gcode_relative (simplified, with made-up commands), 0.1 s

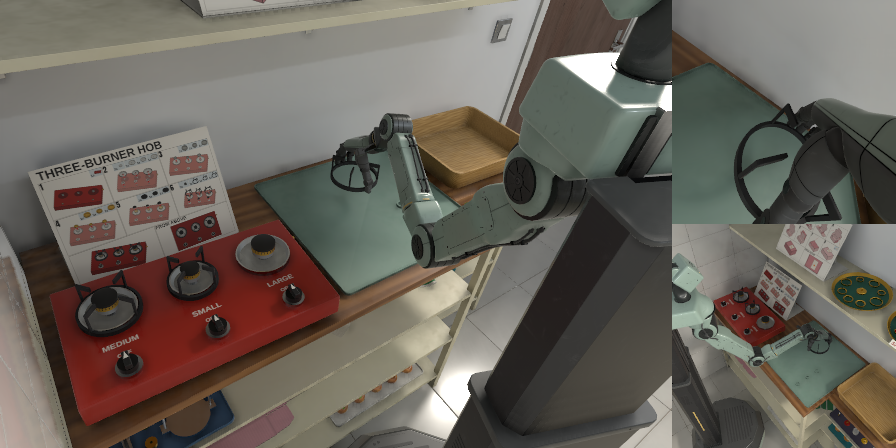R 741 79 90, 3 0 -100, 95 32 3, 115, tips 19 -23 142, 28 135 144, 6 136 145, -16 130 143. Base. Camera -385 467 909, 72 -23 -65, -22 -97 9

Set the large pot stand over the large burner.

G91 G1 X-15.8 Y17.4 Z4.3 A0.0 B-0.1 C0.3 S114.8
